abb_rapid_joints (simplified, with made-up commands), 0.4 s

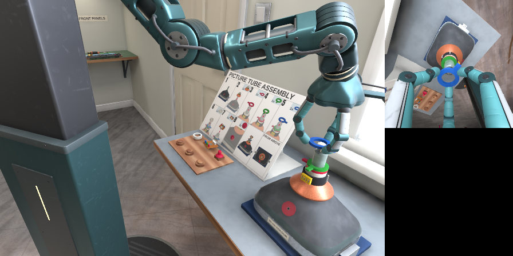R joints 93 38 67 32 -81 127, 115 -542 262, 0 1 -100, -80 60 0, 39, tips 0 -29 152, 23 13 152, -24 14 152. Torso joints 811. Base. Camera -409 -443 523, 83 33 -45, 37 -93 0
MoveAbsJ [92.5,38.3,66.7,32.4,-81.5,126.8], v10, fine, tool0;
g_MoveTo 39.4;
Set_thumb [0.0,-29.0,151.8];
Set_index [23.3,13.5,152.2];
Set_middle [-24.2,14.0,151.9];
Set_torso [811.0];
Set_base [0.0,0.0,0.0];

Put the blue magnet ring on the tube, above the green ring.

MoveAbsJ [92.9,39.3,62.2,32.9,-78.4,124.6], v50, fine, tool0;
g_MoveTo 24.9;
Set_thumb [0.0,-16.7,147.6];
Set_index [7.3,2.5,145.0];
Set_middle [-8.1,4.5,145.1];
